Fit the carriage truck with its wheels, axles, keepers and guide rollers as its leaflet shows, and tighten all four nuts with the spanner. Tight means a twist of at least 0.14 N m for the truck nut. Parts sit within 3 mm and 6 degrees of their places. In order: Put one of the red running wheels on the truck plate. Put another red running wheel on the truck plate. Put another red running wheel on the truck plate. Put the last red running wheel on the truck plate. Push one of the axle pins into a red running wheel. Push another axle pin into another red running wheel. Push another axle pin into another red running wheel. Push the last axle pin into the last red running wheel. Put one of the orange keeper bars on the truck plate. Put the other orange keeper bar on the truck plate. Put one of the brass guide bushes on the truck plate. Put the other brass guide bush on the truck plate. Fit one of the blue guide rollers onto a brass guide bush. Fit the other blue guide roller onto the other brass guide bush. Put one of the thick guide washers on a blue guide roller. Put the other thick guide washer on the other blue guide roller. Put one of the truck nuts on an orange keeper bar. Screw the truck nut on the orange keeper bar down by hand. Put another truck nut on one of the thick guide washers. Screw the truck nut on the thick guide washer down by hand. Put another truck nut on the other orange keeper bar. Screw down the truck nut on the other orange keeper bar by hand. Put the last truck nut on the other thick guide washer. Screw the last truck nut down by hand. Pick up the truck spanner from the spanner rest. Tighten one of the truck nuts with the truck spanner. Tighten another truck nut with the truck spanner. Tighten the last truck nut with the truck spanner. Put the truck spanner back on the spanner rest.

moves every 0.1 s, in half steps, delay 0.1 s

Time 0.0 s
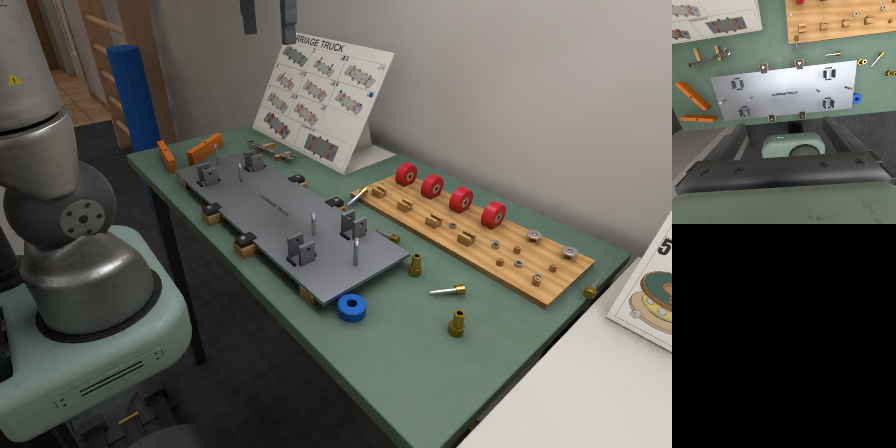C533 R476531432500600500562500422110e418473362

hold
B500504500
B500514500
B499528500
B499541500
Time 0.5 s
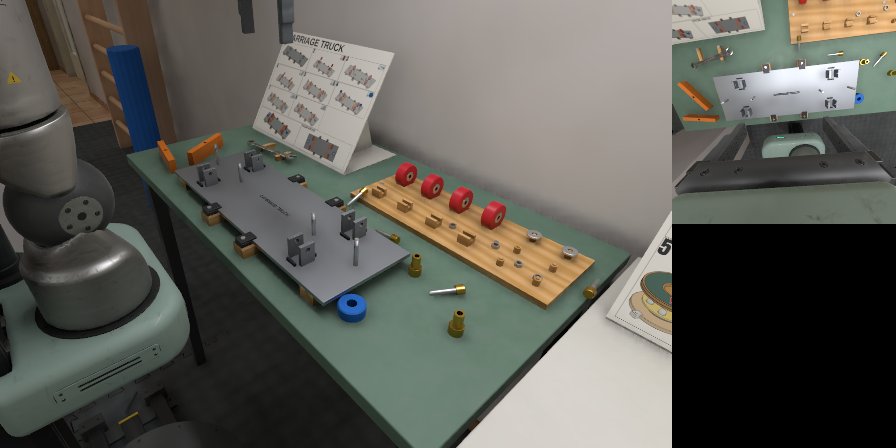C533 R472531437500600500562500422110e414473367

B499551500
B499557500
B499559500
B498558500
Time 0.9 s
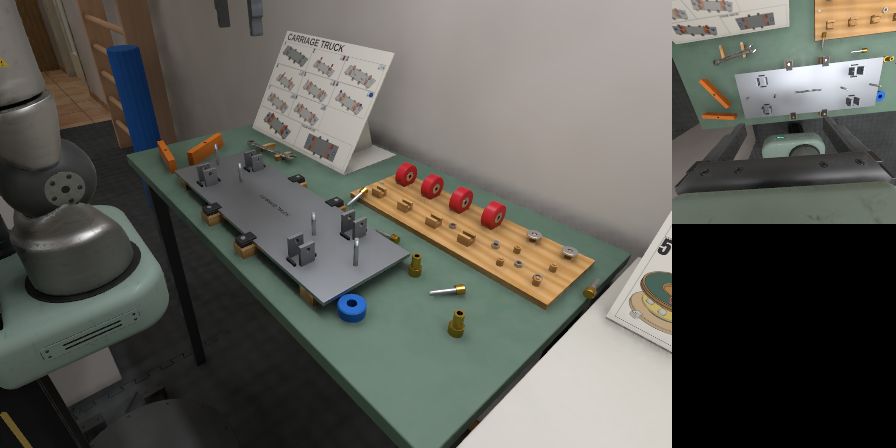C533 R456531456500600500562500422110e399473386

B499554500
B500546500
B499535500
B499523500
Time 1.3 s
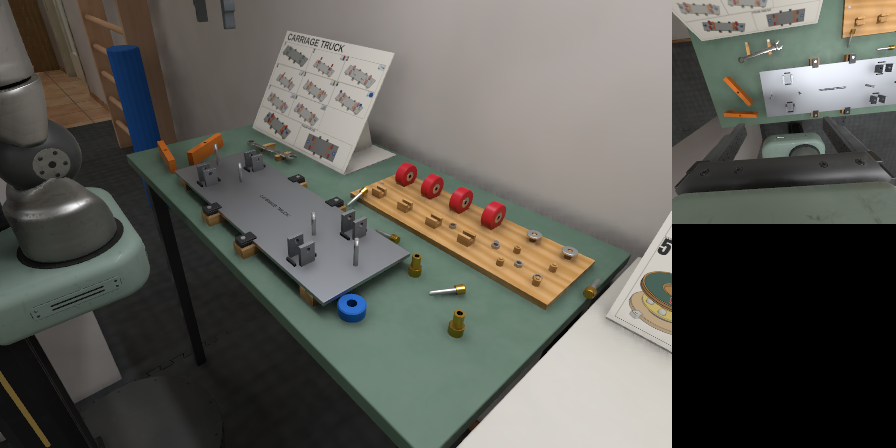C533 R443531472500600500562500422110e385473402

B500510500
hold
hold
hold
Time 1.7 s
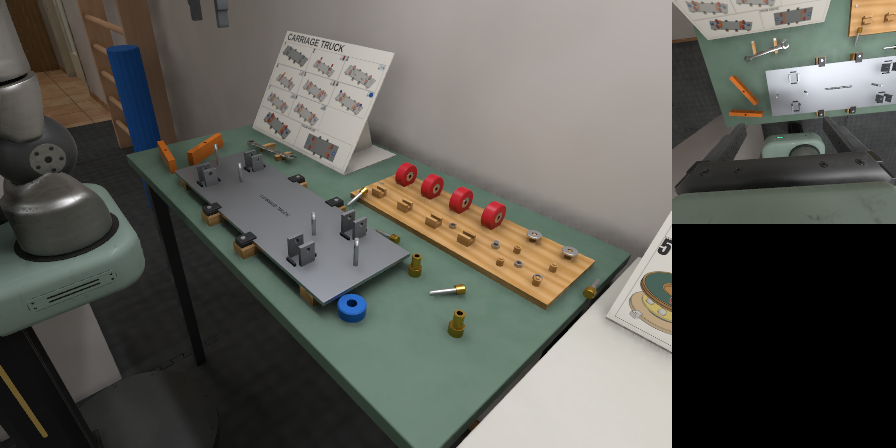C533 R441531474500600500562500422110e384473404

hold
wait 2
R506504497499500499500
R520512491499500496500
R532522484497498492500
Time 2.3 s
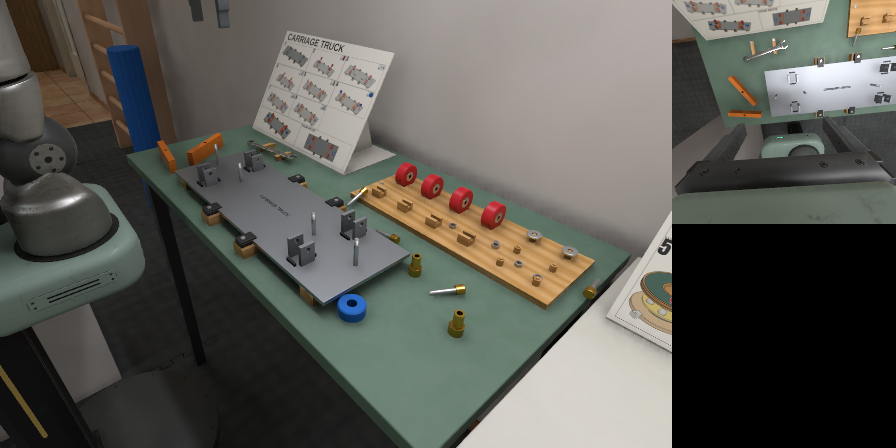C533 R443532473501600499562499422110e384473404

R545530477496496487500
R558538467493496485500
R567546457491494483500
R574554447488492480500
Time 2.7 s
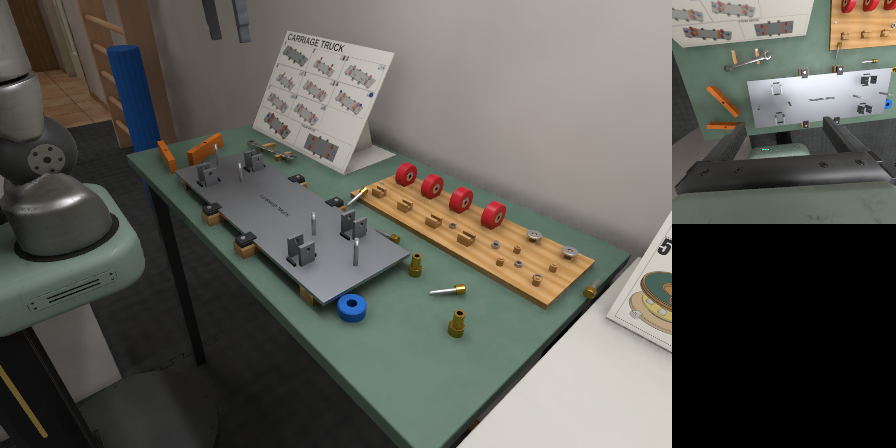C533 R456541466512599495564488424110e385473405

R581558437486488478500
R586562424483482478500
R583564413481478479500
R578568406479474479500
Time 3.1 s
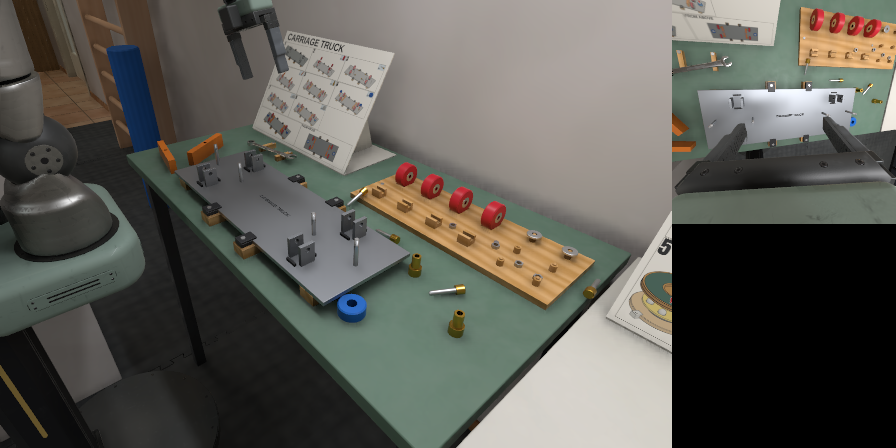C533 R474555449529594485570468436110e387473406

R570572400476468482500
R557576399474462486500
R543578399476456488500
R530576404479454490500
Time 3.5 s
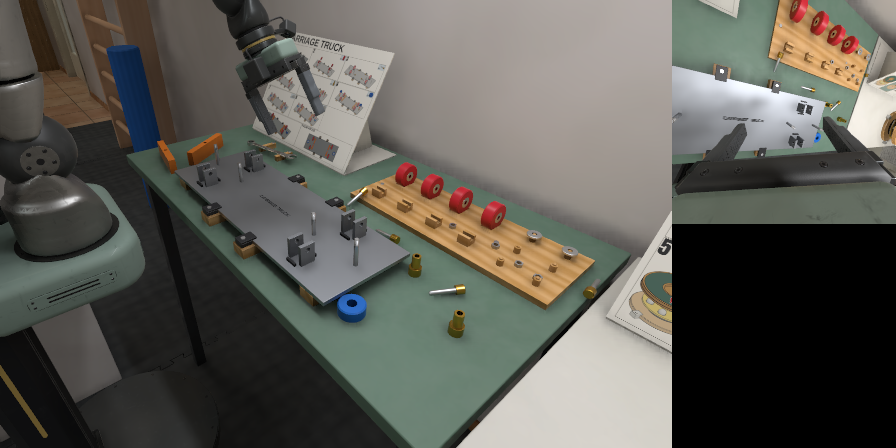C533 R487571427545587479580451465110e391473407

R520566411486458492500
R518550419497466489500
R519528423507476484500
R520510425517484480500
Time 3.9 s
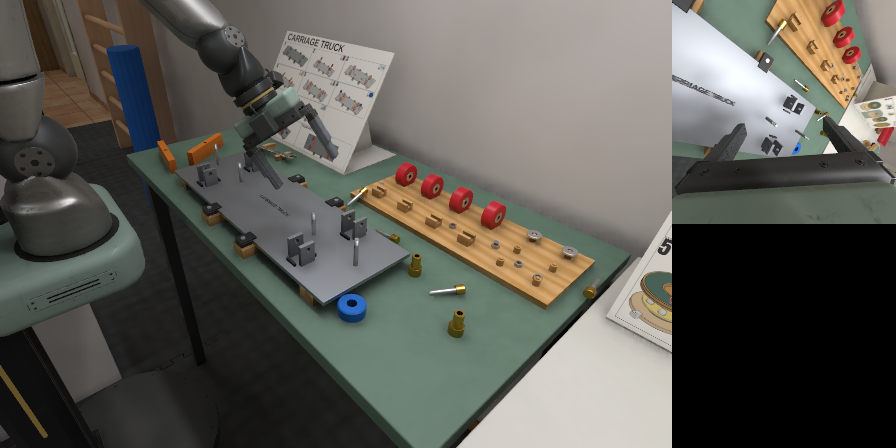C533 R492583409557582489581442488110e393474405

R515496428522488477500
R504488431522490477500
R492486439524492479500
R487490451530492481500
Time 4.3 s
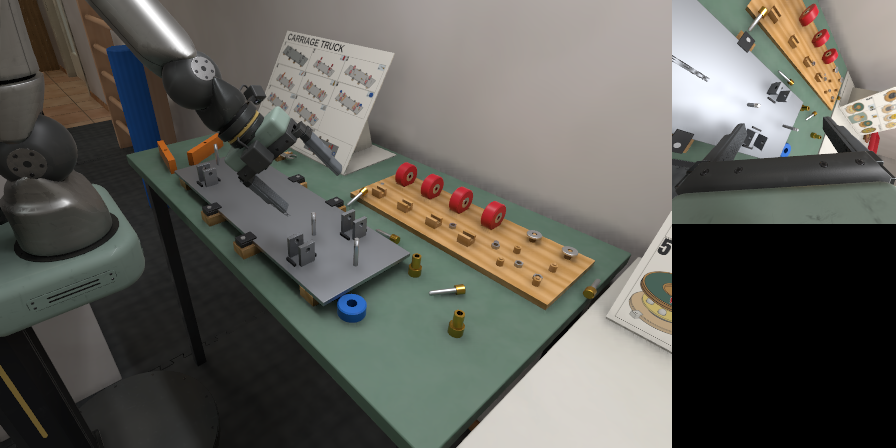C533 R493581394570571508571432483110e391473402

R486502469534494486500
R489516486540498494500e547506484
R493522499544500498500e558510473
R492526500555502501500e570516460
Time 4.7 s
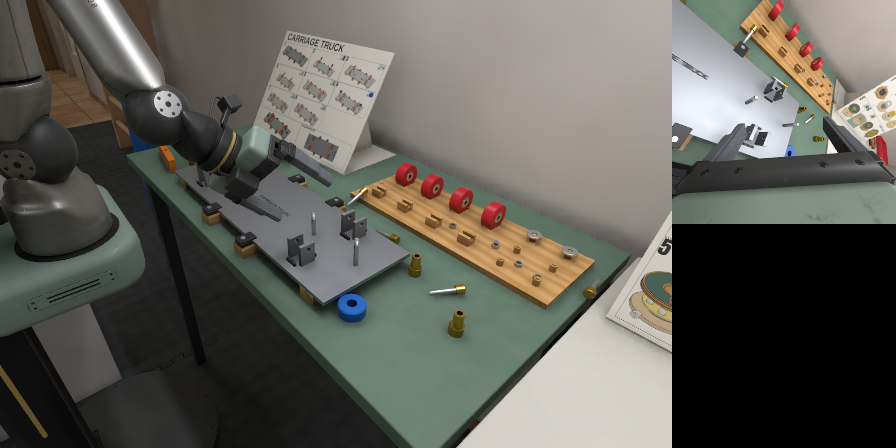C533 R491583390574562526568434468110e399474400

R490526504561504504500e573520451
R489516503552504504500e558520453
R487508502548502502500e548522451
R487504496547504501500e542524449
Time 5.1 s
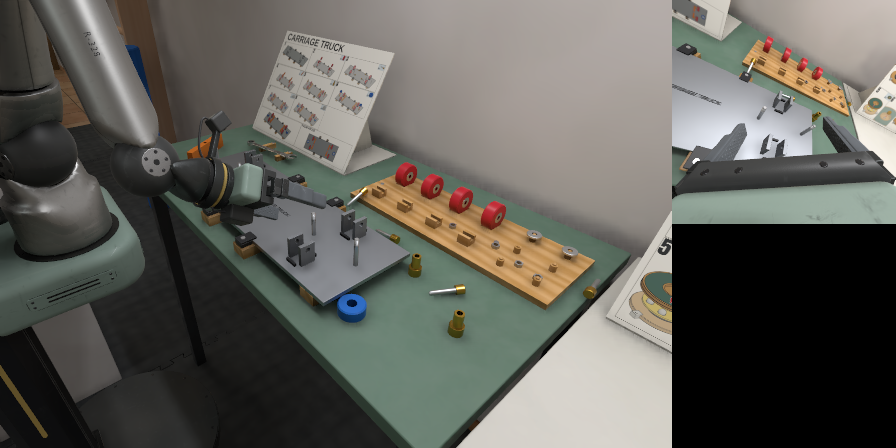C533 R488587391573548548568455442110e412479389

R486496494547504501500e533522449
R484492496545504500500e526522447
R486490492541502498500e521522447
R487486490537502497500e516522452
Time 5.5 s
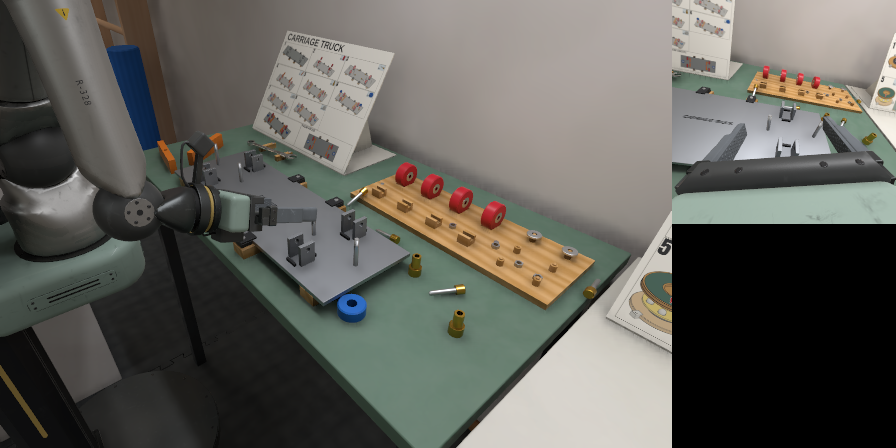C533 R485585389575530560566478428110e418484378

R487486490534502497500e511520457
R487486490530502498500e507518462
R489486489525502497500e505516466
R490488490521502496500e503514472
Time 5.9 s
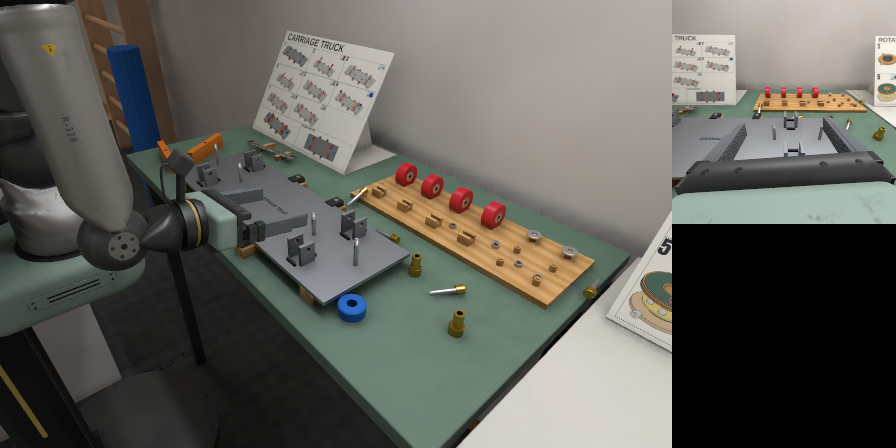C533 R482582387576514563564494424110e420487369

R493492493516502498500e501510479
R494494494511500500500e500506486
hold
R500498500501500499500
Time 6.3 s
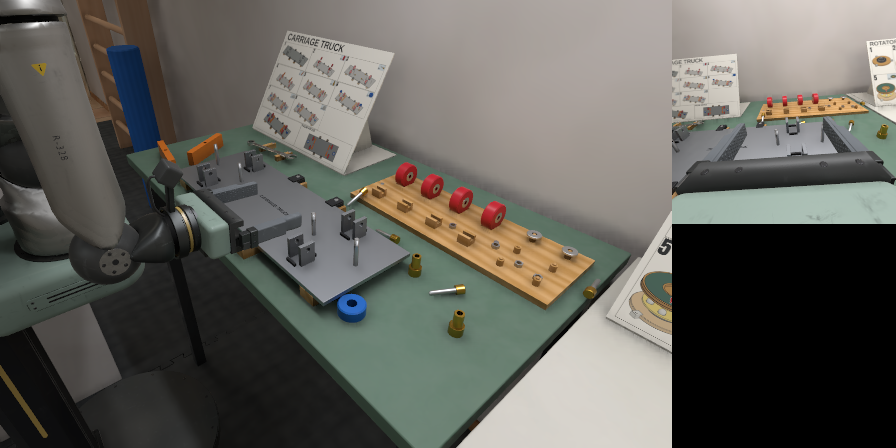C533 R481581386577508564564500423110e420489366

R500498500
hold
hold
R500516500
R500534500
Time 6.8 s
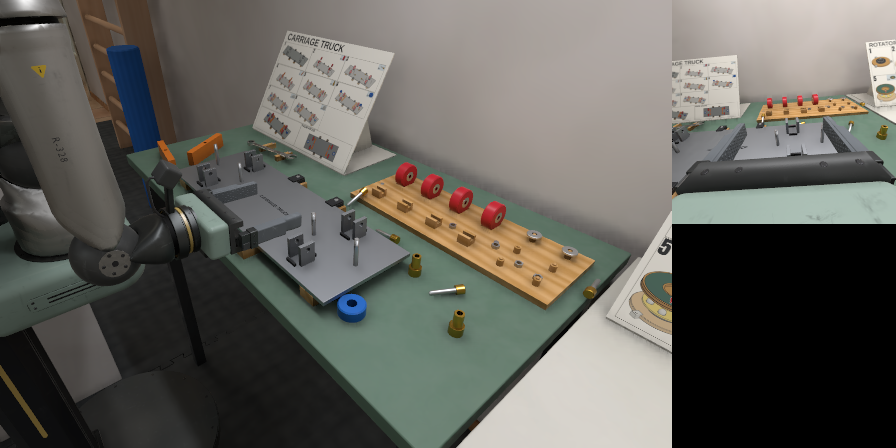C533 R481582386577507564564500423110e421490365

R500548500
R499554501
R500550500
R501538499
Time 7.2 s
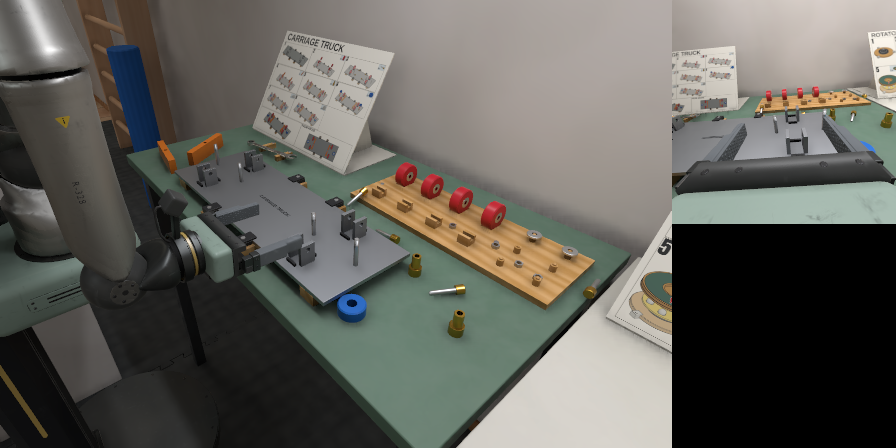C533 R481593386577507564564500423110e429499357

R500520500
hold
hold
R500500500
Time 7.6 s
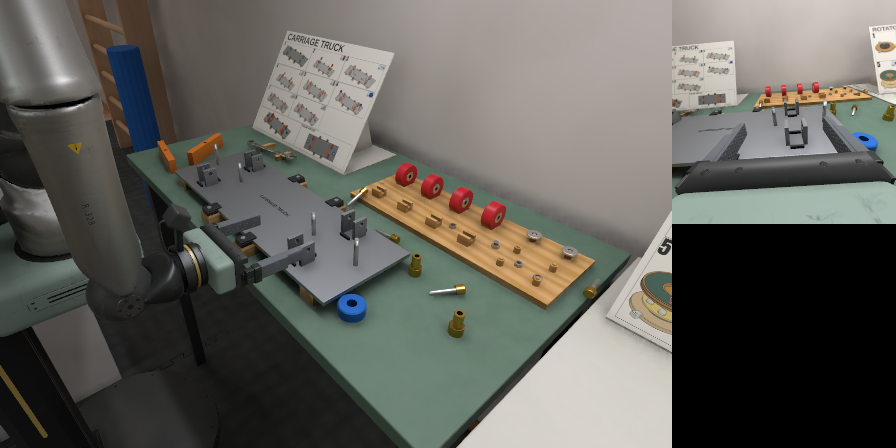C533 R481596386577507564564500423110e431501355

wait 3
R500488500
R500476500
R500462500
R500450500
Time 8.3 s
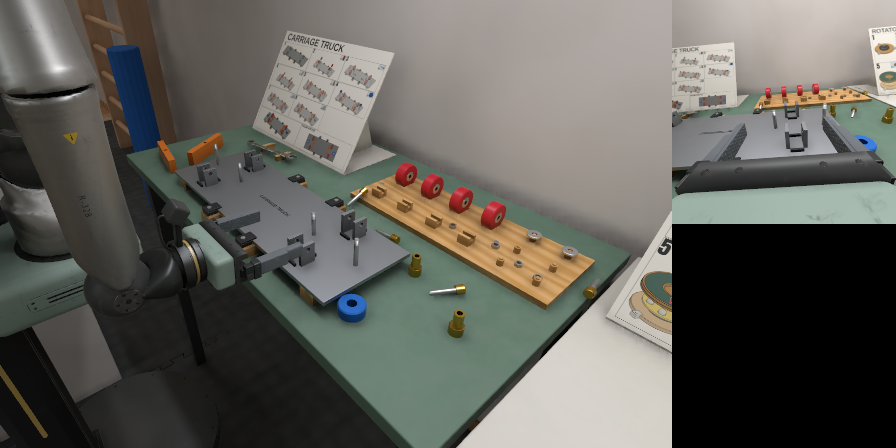C533 R481592386577507564564500423110e427497359

R500444500
R500444500
R500456500
R500468500
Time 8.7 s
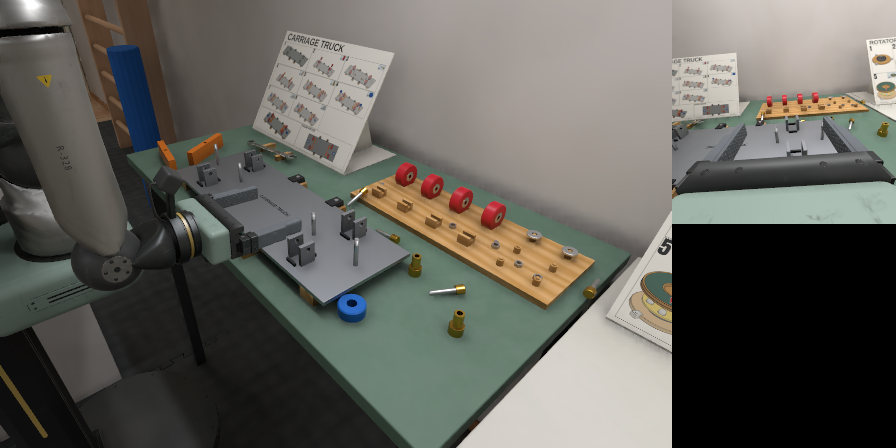C533 R481580386577507564564500423110e419488368

R500484500
hold
hold
hold
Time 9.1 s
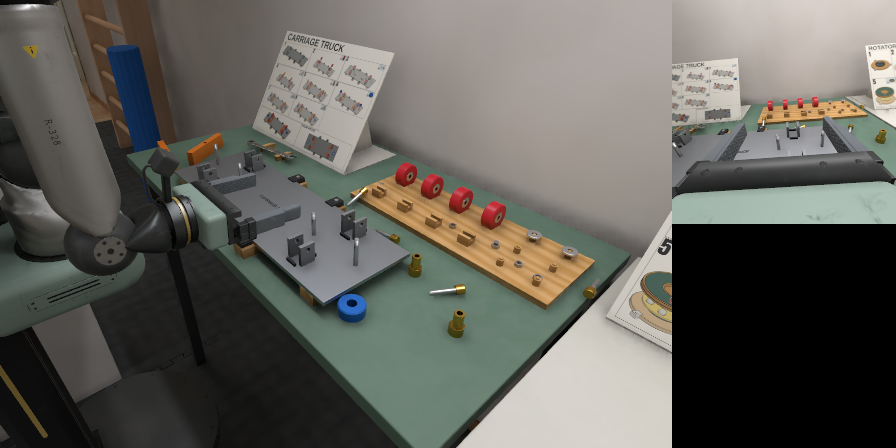C533 R481577386577507564564500423110e418487369

hold
R501500499
hold
R501500499
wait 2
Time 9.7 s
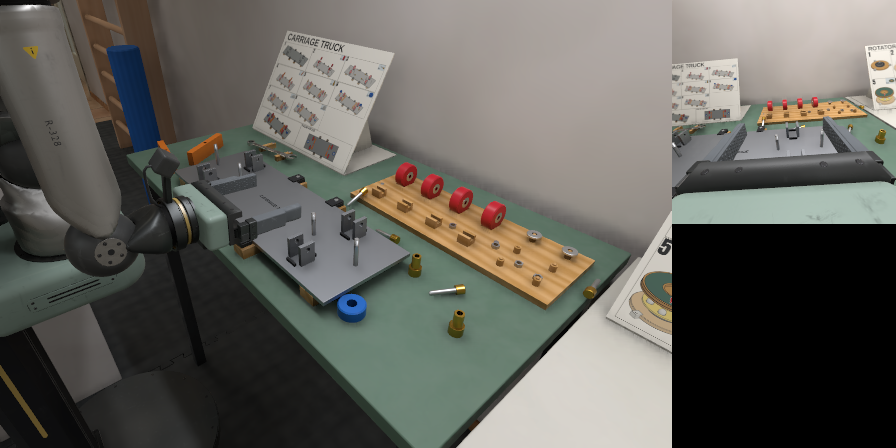C533 R481577385577507564564500423110e418487369

hold
B500497500
B500489500
B501477500
B501466500
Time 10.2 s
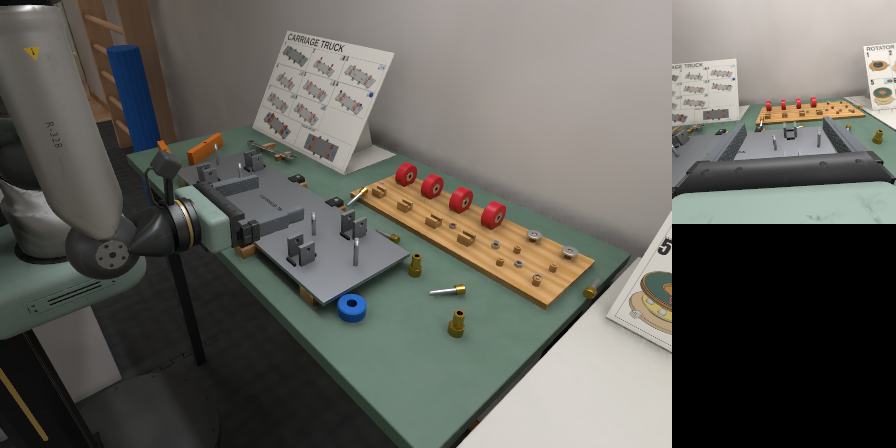C533 R484577382577507564564500423110e421487365

B500457500
B501449500
B502442500
B501438500
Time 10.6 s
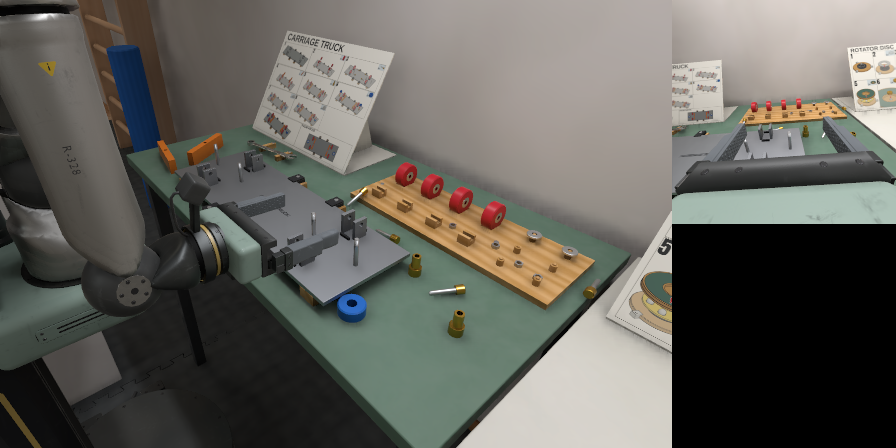C533 R499577365577507564564500423110e435487348

B501437500
B502437500
R501500501 B501439500
B501444500
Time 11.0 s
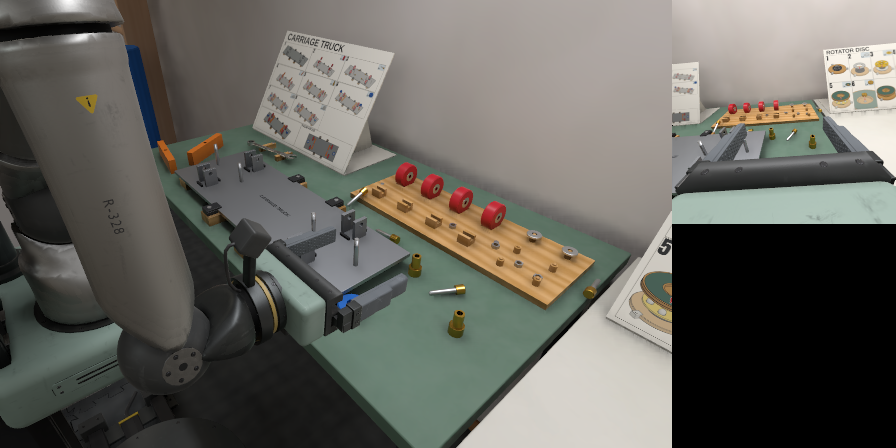C533 R517577343577507564564500423110e453487326

B501450500
B501458500
B501468500
B500479500
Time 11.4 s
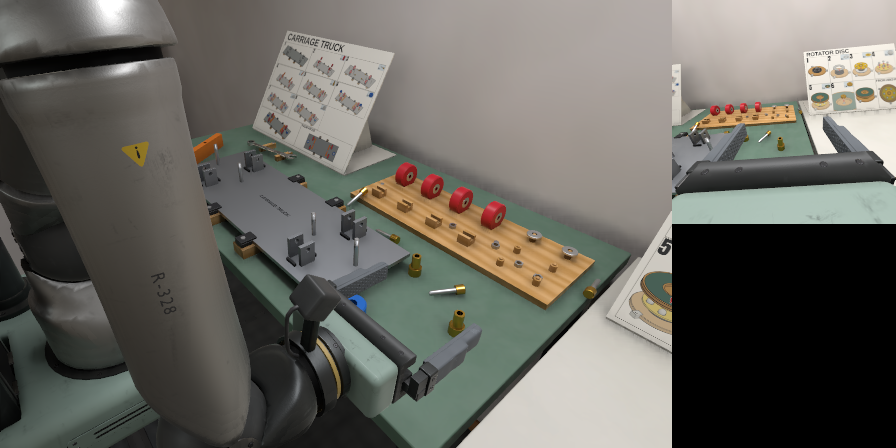C533 R529577328577507564564500423110e465487312

B500490500
hold
hold
hold
